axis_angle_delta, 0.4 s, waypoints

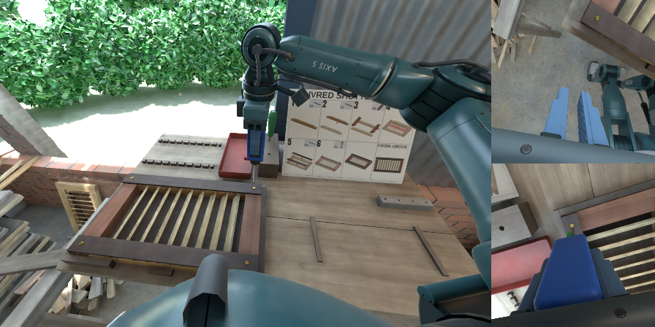R 466 -93 218, -1 1 -100, -95 32 1, 42. L 259 385 206, 0 -1 -100, 0 -100 1, 13. Base. Head -9 43. Camera 112 -13 489, 72 -11 -68, -15 -99 0

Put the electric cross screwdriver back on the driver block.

right position: 3.2 -1.9 2.7; rotation: -0.05 0.06 1.00 0.7; gripper: 3.2
left position: 0.0 0.0 0.0
